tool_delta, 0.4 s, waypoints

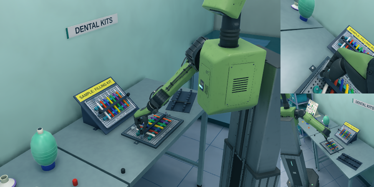R -25 846 1257, 0 100 0, -93 0 36, 0, tips 15 38 124, 16 55 125, 6 44 74, -10 40 66. Base. Camera 917, -2 45 89, 100 4 0

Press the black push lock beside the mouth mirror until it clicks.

R496500509500500500501t500500500i500502500m500500499r500500500
